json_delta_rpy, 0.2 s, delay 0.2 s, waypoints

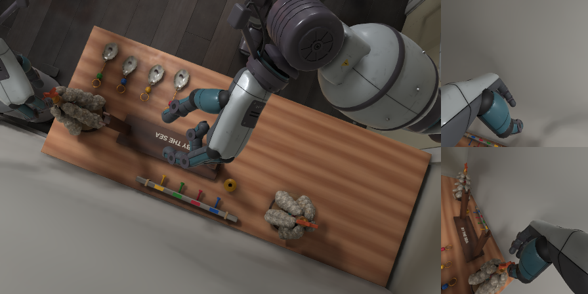R 702 -437 313, 1 -1 -100, 83 56 0, 24, tips 21 36 153, 33 80 155, 9 80 155. L 695 -87 552, 33 -74 -59, -92 -40 -2, 20, tips 22 -30 154, 23 -87 155, 9 -54 93. Base. Camera 730 10 1166, -7 -3 -100, -36 93 0

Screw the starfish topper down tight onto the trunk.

{"right": {"position": {"x": 0.0, "y": 0.0, "z": -4.0}, "rotation": {"roll": 0.4, "pitch": 0.9, "yaw": 32.8}, "thumb": {"thumb_x": 0.2, "thumb_y": -0.3, "thumb_z": -0.3}, "index": {"index_x": -0.3, "index_y": -0.4, "index_z": 0.1}, "middle": {"middle_x": 0.6, "middle_y": -0.2, "middle_z": 0.3}}, "left": {"position": {"x": 1.1, "y": 0.6, "z": -3.3}, "rotation": {"roll": 0.1, "pitch": 0.3, "yaw": 0.0}, "thumb": {"thumb_x": 0.1, "thumb_y": -0.1, "thumb_z": 0.0}, "index": {"index_x": -0.1, "index_y": 0.8, "index_z": -0.1}, "middle": {"middle_x": 0.0, "middle_y": -0.1, "middle_z": 0.2}}, "base": {"forward": 0.1, "left": 0.1, "turn_left": 0.0}}
